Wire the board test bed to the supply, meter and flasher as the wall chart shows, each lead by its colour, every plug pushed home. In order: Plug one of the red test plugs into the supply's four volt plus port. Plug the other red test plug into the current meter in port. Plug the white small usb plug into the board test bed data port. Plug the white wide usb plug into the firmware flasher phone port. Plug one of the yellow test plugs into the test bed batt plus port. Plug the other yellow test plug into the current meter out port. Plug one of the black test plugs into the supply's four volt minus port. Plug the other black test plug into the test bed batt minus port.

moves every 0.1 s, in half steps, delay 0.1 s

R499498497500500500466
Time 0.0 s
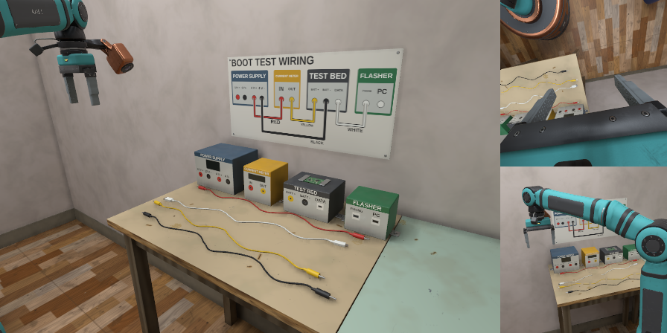C519 R381521465500600500418500558110

R507504500503496499500
R519514507504490498500
R537532516509480494500
R556552527514472492500
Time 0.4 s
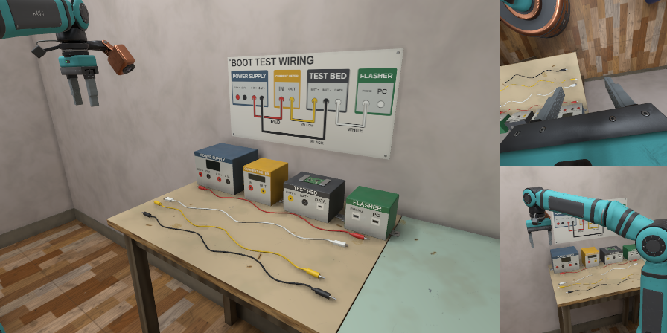C519 R383523466501600501416500555076

R569566533518464490500
R577572535520460491500
R578572538521458492500
R578574538523458493500
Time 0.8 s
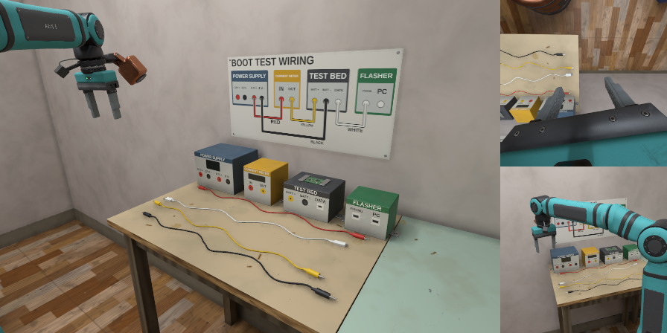C519 R395536473504599513406500533076

R577574540523460493500
R577572540524460496500
R575572539524460496500
R575572539524458498500
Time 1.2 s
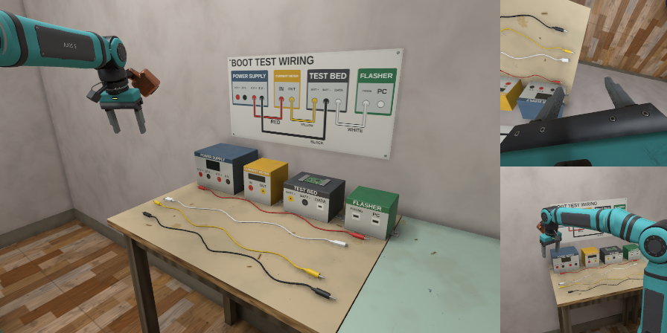C519 R406547479503597524401500513076

R573572538524458498500
R574572540523458500500
R574572540522460502500
R572572539523460505500
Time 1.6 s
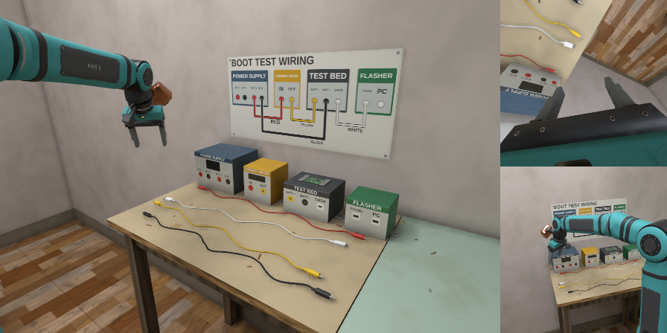C519 R419560486495593537401500488076

R571572536523460505500
R570572535522460506500
R570572535522460506500
R570570535521460508500
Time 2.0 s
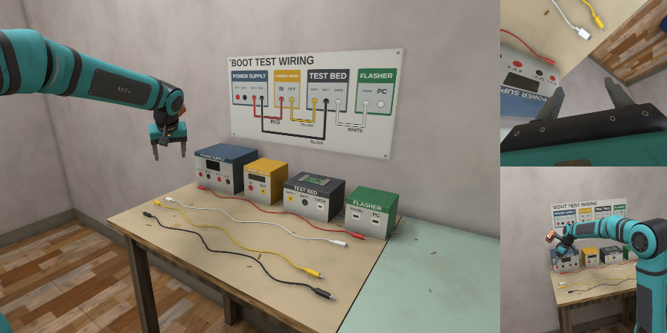C519 R431572493482587546407500464076

R568574534522460511500
R563578531519460511500
R550578526517464510500
R535574516514470508500
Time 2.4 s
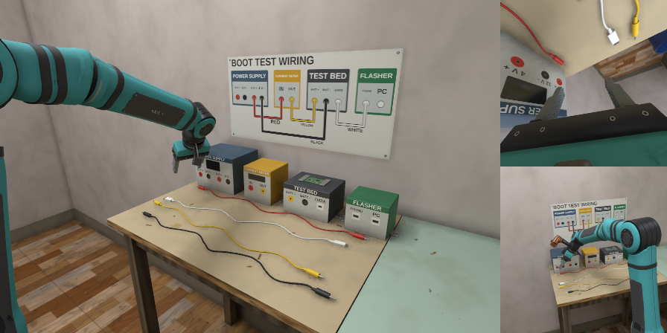C519 R443587500464579549419500441076

R518560509510478506500
R508544502507486504500
R500526500
R499514497502496501500
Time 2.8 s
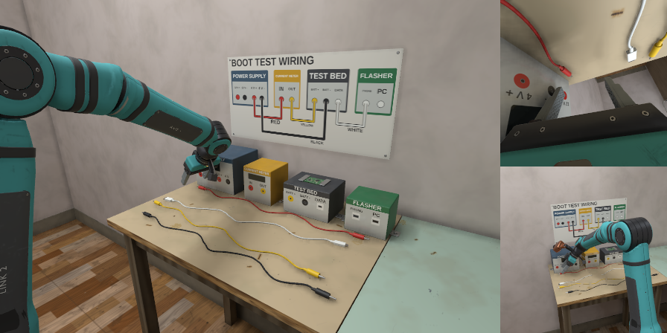C519 R445596501457576549425500433076

R499506497
hold
hold
hold
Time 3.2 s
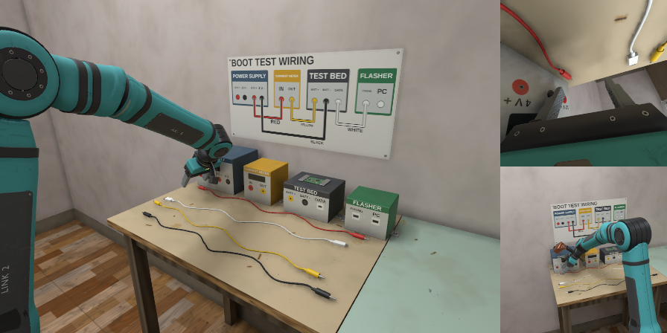C519 R445597501456576549426500432076

hold
hold
hold
R499496497
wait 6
R501510503
R504522509
R504534509
R503534507
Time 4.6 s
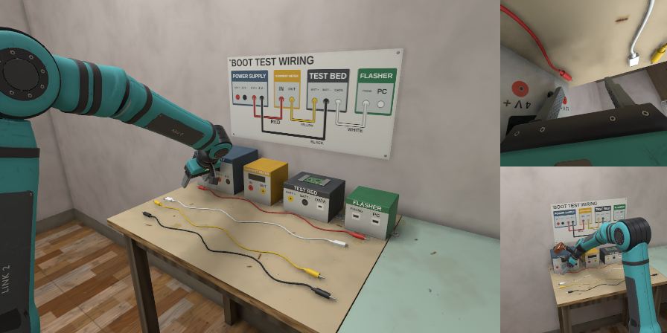C519 R445599502456576549426500432076

R500530500
R499524497
R499516497
hold
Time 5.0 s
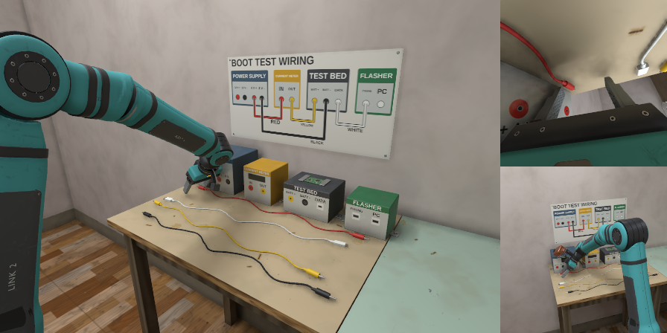C519 R446605502456575549426500432076

hold
R501498498499500502460
R500498500499500502460
R500498500500500500460
